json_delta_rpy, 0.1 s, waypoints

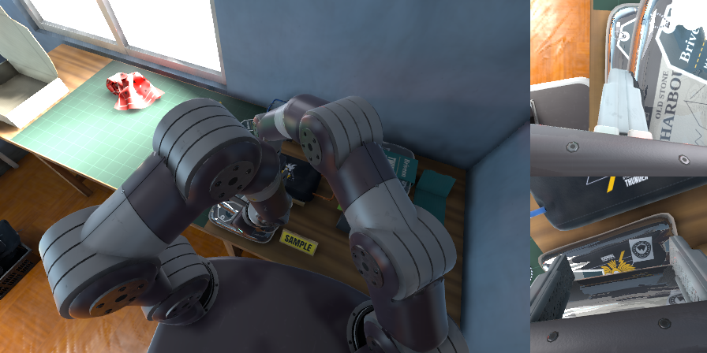R 408 110 113, -7 2 -100, -33 -94 0, 94. L 270 156 116, 16 47 -87, 94 -33 -1, 0. Base. Camera 10 16 778, 53 12 -84, 23 -97 0

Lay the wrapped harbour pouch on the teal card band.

{"right": {"position": {"x": -2.2, "y": -13.5, "z": 8.0}, "rotation": {"roll": -0.2, "pitch": 0.5, "yaw": -4.0}}, "left": {"position": {"x": 4.8, "y": -6.4, "z": 9.0}, "rotation": {"roll": -0.4, "pitch": -0.6, "yaw": -4.0}}, "base": {"forward": 0.2, "left": -0.1, "turn_left": 0.0}}
